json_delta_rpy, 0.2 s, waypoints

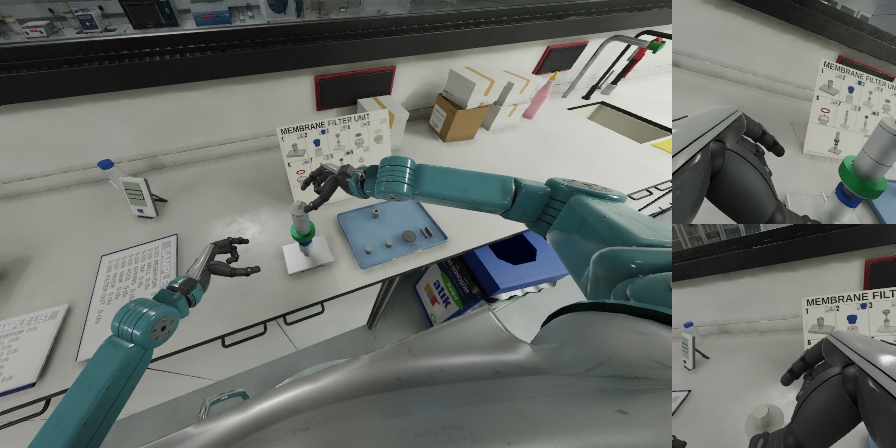R 480 -84 272, 10 77 -63, 99 -14 -1, 39, tips 15 10 124, 15 84 126, 7 43 74. L 429 85 175, 16 -85 -50, -98 -19 0, 51, tips 15 -2 124, 15 -92 125, 6 -44 74. Base. Camera 93 -24 653, 59 -20 -78, -33 -95 0

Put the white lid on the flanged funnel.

{"right": {"position": {"x": 0.7, "y": -41.6, "z": 10.6}, "rotation": {"roll": 0.0, "pitch": 0.1, "yaw": 0.1}, "thumb": {"thumb_x": 0.0, "thumb_y": -0.1, "thumb_z": 0.0}, "index": {"index_x": 0.0, "index_y": 0.2, "index_z": 0.0}, "middle": {"middle_x": 0.0, "middle_y": -0.3, "middle_z": -0.5}}, "left": {"position": {"x": -0.1, "y": -0.3, "z": 0.1}, "grip": 0.54, "thumb": {"thumb_x": 0.0, "thumb_y": -0.1, "thumb_z": 0.0}, "index": {"index_x": 0.0, "index_y": 0.2, "index_z": 0.0}, "middle": {"middle_x": 0.0, "middle_y": 0.1, "middle_z": -0.3}}}
